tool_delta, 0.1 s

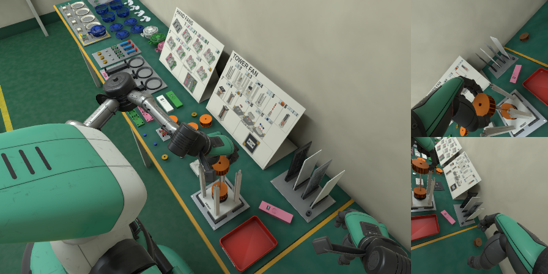R 282 652 204, 0 100 1, 29 -1 96, 66, tips 15 6 124, 24 87 125, 7 87 125, -10 40 66, -21 39 60. L 19 714 456, -5 99 11, -88 1 -47, 48, tips 16 -15 124, 23 -78 125, 6 -79 125, -9 -40 62, -21 -40 56. Base. Camera 985, -3 79 61, 100 4 0

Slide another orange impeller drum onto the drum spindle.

R500500500500500500501t500499500i500500500l500500500 L501500501500500500485t501486498i499507499m500508498r500500500l500500500 B500500500
